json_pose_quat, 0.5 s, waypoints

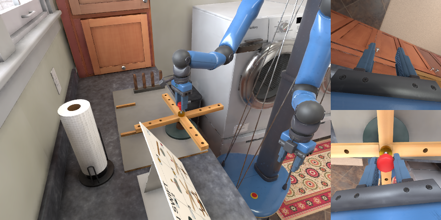R 580 38 158, 0 0 -100, 24 -97 0, 34. L 301 421 70, 4 4 -100, -22 98 3, 45. Base. Camera 860 797 683, -21 -80 -56, -96 28 -4
{"right": {"position": [0.580, 0.038, 0.158], "rotation": [0.001, -0.993, -0.121, 0.001], "gripper": 0.034}, "left": {"position": [0.301, 0.421, 0.070], "rotation": [0.020, -0.110, 0.994, 0.016], "gripper": 0.045}, "base": [0.000, 0.000, 0.000]}

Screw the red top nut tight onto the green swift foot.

{"right": {"position": [0.581, 0.038, 0.145], "gripper": 0.031}}
